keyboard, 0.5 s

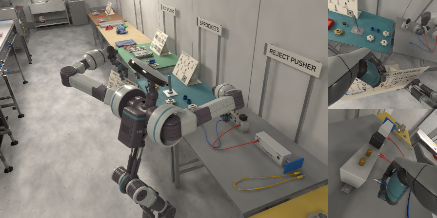R 416 1200 1774, -7 100 7, 29 8 -95, 1, tips 24 42 132, 27 69 134, 9 56 79. L -387 878 1992, 7 71 -70, -64 -50 -58, 0, tips 21 -48 152, 32 -64 154, 7 -67 154. Base. Camera 1240, -3 51 86, 100 6 0

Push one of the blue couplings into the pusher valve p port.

R> d23 f1 w9 e1 x1 L> thumb 1 -1 0
